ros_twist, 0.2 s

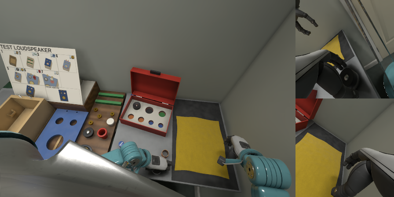R 378 -205 154, 0 0 -100, 100 -4 0, 65, tips 15 7 124, 21 87 126, 4 87 125. L 230 36 30, 0 0 -100, -44 90 0, 69, tips 15 -5 124, 21 -88 125, 4 -89 125. Base. Head 24 53. Camera 106 30 719, 56 24 -79, 40 -92 0

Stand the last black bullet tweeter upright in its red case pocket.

right_twist: {linear: {x: 0.000, y: 0.000, z: 0.000}, angular: {x: 0.00, y: 0.00, z: 0.00}}
right_gripper: {position: 0.065}
right_thumb: {thumb_x: 0.000, thumb_y: 0.000, thumb_z: 0.000}
right_index: {index_x: 0.000, index_y: 0.000, index_z: 0.000}
right_middle: {middle_x: 0.000, middle_y: 0.000, middle_z: 0.000}
left_twist: {linear: {x: 0.000, y: 0.000, z: 0.000}, angular: {x: 0.00, y: 0.00, z: 0.00}}
left_gripper: {position: 0.050}
left_thumb: {thumb_x: 0.001, thumb_y: -0.059, thumb_z: 0.000}
left_index: {index_x: 0.000, index_y: 0.057, index_z: -0.001}
left_middle: {middle_x: 0.000, middle_y: 0.055, middle_z: 0.000}
cmd_vel: {linear: {x: 0.000, y: 0.000}, angular: {z: 0.00}}
head: {pan: 0.00, tilt: 0.00}
